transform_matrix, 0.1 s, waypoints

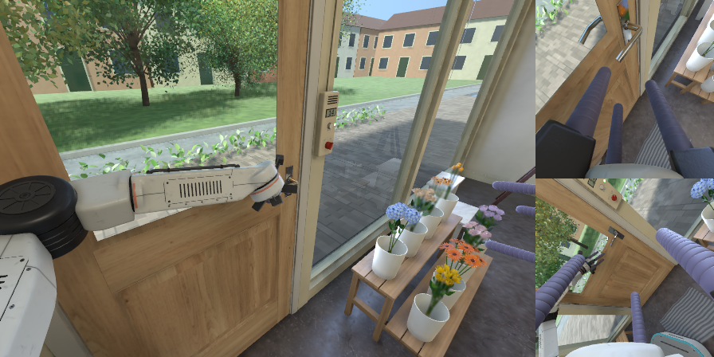R 554 -401 1211, 82 48 -30, 47 -88 -11, 116. L 814 64 1080, 81 -7 -58, -7 -100 2, 60. Camera 146 9 1466, 89 11 -45, 12 -99 0
right matrix: 0.315 0.469 0.825 0.554 0.049 -0.876 0.480 -0.401 0.948 -0.111 -0.299 1.211; gripper: 0.116
left matrix: 0.581 -0.069 0.811 0.814 -0.028 -0.997 -0.066 0.064 0.814 0.016 -0.581 1.080; gripper: 0.060

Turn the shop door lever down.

right matrix: 0.313 0.471 0.825 0.554 0.050 -0.876 0.481 -0.401 0.948 -0.110 -0.298 1.211
left matrix: 0.569 -0.089 0.817 0.838 -0.036 -0.996 -0.084 0.053 0.821 0.018 -0.570 1.076
